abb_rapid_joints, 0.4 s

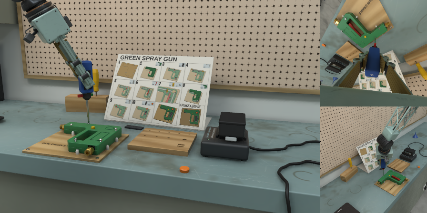R joints -19 38 112 -60 32 119, 819 107 198, 35 -37 -86, 73 69 0, 41. Torso joints 163. Camera -65 -394 349, 94 25 -24, 26 -97 1
MoveAbsJ [-18.9,37.7,111.8,-60.5,31.7,118.6], vmax, fine, tool0;
g_MoveTo 41.2;
Set_torso [163.4];

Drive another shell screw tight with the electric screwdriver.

MoveAbsJ [-17.7,36.0,112.3,-58.7,32.1,116.2], vmax, fine, tool0;
g_MoveTo 31.5;
